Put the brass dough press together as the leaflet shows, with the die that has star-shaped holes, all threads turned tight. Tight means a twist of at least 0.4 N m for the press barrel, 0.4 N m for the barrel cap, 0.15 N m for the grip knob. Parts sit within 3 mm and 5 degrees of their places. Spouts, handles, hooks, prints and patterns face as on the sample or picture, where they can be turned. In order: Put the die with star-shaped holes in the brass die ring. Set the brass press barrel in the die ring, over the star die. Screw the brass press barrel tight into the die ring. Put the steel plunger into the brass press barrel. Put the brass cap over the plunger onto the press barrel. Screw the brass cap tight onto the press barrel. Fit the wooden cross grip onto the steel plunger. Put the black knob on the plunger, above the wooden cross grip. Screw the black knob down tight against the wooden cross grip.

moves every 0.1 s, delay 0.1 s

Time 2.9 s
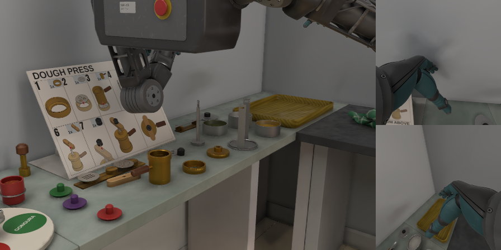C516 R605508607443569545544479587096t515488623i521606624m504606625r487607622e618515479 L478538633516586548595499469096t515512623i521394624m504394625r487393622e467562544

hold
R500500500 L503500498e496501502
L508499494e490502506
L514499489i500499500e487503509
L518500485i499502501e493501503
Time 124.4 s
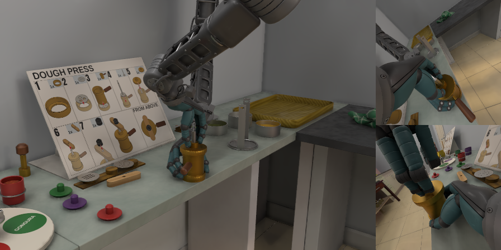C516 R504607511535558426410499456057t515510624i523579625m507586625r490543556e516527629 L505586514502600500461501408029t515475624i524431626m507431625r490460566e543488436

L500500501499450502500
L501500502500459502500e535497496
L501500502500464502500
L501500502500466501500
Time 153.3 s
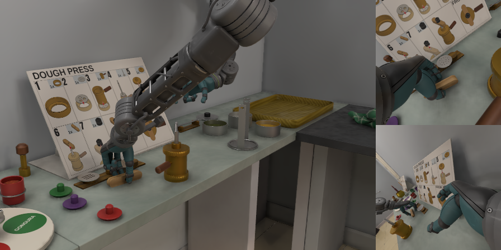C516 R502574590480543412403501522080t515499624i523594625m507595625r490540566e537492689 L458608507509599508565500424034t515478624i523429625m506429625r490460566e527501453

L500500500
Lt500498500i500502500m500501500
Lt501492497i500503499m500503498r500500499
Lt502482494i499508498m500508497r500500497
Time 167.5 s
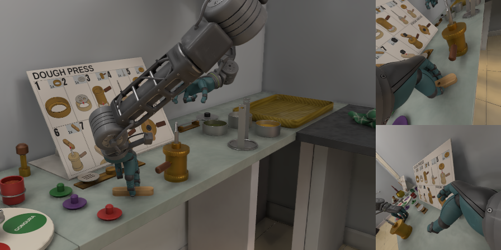C516 R502574590480543412403501522080t515499624i523594625m507595625r490540566e537492689 L467609486512599501505500400018t515468624i524436625m506436625r490459560e523501455

hold
L500496500r500499498e499496496
L500490500e501492491
L500479500e505487484
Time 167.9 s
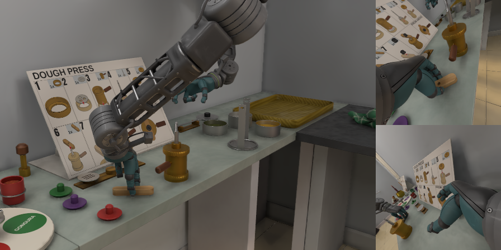C516 R502574590480543412403501522080t515499624i523594625m507595625r490540566e537492689 L467607486512599500505500400017t515468624i524436625m506436625r490458557e523500453

L500469501r500499498e510482477
L502458502e513477473
L504450504e515473471
L506445506e516472473
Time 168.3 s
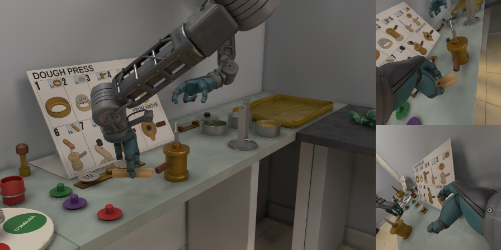C516 R502574590480543412403501522080t515499624i523594625m507595625r490540566e537492689 L468591487512599500506500400017t515468624i524436625m506436625r490457555e528490443

L509446509500499500500e517472475
L512447513e517473479
L515449516501499499500e517475482
L519453520501499499500e517478485
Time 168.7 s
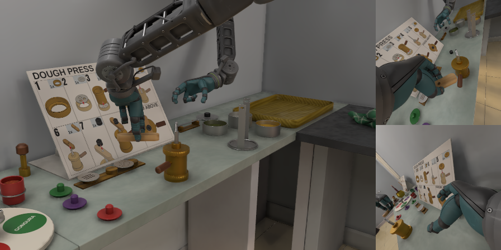C516 R502574590480543412403501522080t515499624i523594625m507595625r490540566e537492689 L473569492512599500507500400017t515468624i524436625m506436625r490457555e536479433

L525459525500498499500
L529469529
L531482531500498499500
L530499530
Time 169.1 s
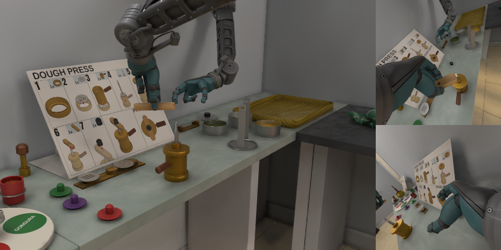C516 R502574590480543412403501522080t515499624i523594625m507595625r490540566e537492689 L484556503512599500510499400017t515468624i524436625m506436625r490457555e543473429

L528514528501498500500
L522522522
L515523514
L507517506501500500500
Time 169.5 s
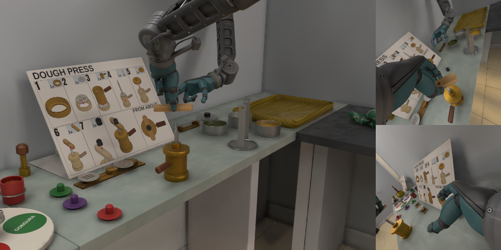C516 R502574590480543412403501522080t515499624i523594625m507595625r490540566e537492689 L493563513512599502512500401017t515468624i524436625m506436625r490457555e544477430

L503508502
L501502500
hold
hold
L500501500t501484495
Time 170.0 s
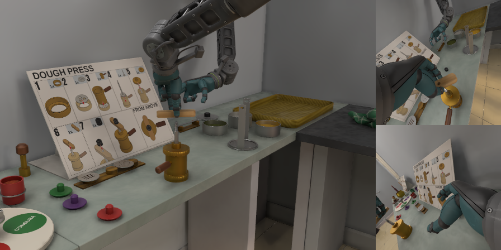C516 R502574590480543412403501522080t515499624i523594625m507595625r490540566e537492689 L494565513512599502512501401017t515468624i524436625m506436625r490457555e544478431

L500503500
L500505500501500501500
L500506499
L500506499501500500500
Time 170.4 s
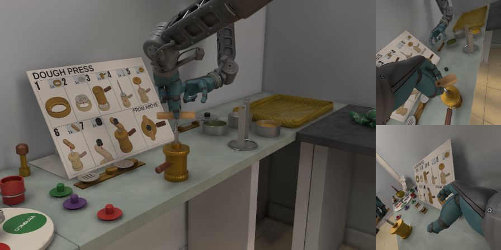C516 R502574590480543412403500522080t515499624i523594625m507595625r490540566e537492689 L494566513512599503511502401017t515469624i524436625m506436625r490457555e544478431

L500505499
L500505500
L500505500
L500506500
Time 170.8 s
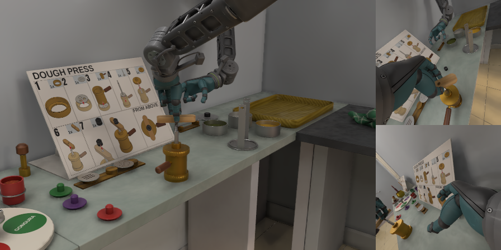C516 R502574590480543412403501522080t515499624i523594625m507595625r490540566e537492689 L494569513512599504511502401018t515469624i524436625m506436625r490457555e544480432

L500505500
L500505500
L500505500e497500500
L500506500
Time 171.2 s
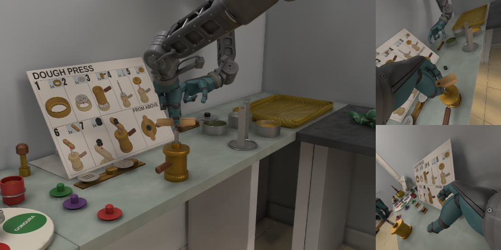C516 R502574590480543412403501522080t515499624i523594625m507595625r490540566e537492689 L494571513512599504511502401017t515469624i524436625m506436625r490457555e543480432

L499505500
L500505500
L500505500
L500506500
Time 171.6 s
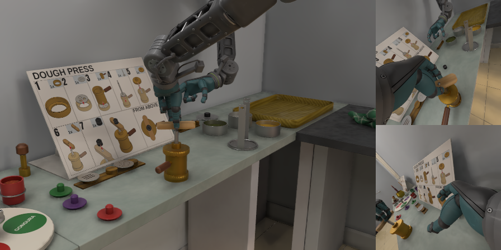C516 R502574590480543412403501522080t515499624i523594625m507595625r490540566e537492689 L494573513512599504511502401017t515469624i524436625m506436625r490457555e543481433

L500506500
L500504500
L500502500
L500500500
hold
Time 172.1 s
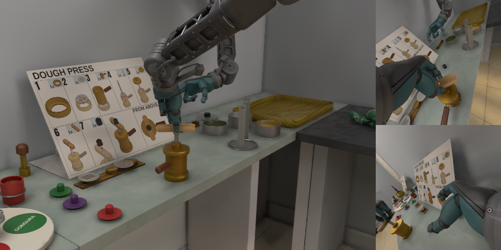C516 R502574590480543412403501522080t515499624i523594625m507595625r490540566e537492689 L494575513512599504511502401017t515469624i524436625m506436625r490457555e542482433

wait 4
Lt500490497i499506498m500505498
Lt500498500i500501500m500501500
Lt500502500i500498500m500498500
Lt500503500i500496500m500496500
Lt500508500i500492500m500492500r500501502
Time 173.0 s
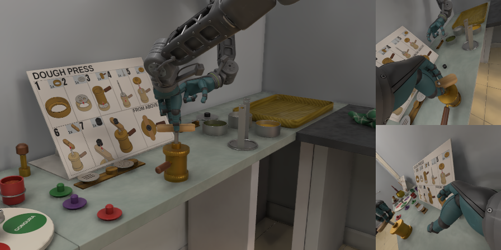C516 R502574590480543412403501522080t515499624i523594625m507595625r490540566e537492689 L494575513512599504511502401022t515471624i524434625m506433625r490457555e543482433

Lt500510500i500492500m500492500r500501505
Lt500507500m500495500r500503506
Lr500502506
Lr500501505
